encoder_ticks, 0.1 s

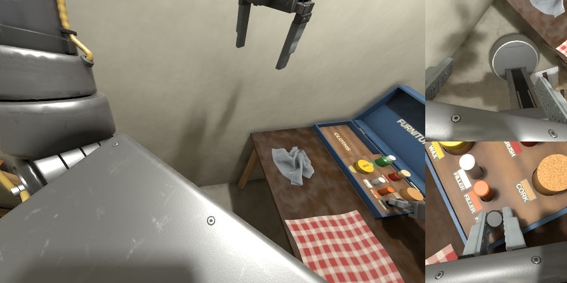R joints 96 67 -115 102 -40 -6 -85, 566 -426 64, 45 22 -86, 46 -89 1, 19. L joints 154 15 -121 100 -71 58 148, 440 149 452, 0 0 -100, -34 -94 0, 110. Torso joints 704. Head 35 55. Camera 109 41 588, 47 33 -82, 57 -82 0
3136,2805,735,3208,1596,1983,1084,19,3798,2217,672,3184,1246,2709,3731,110,704,2445,2674

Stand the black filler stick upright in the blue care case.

3129,2804,734,3205,1604,1982,1080,14,3798,2217,673,3184,1246,2709,3731,110,704,2446,2674
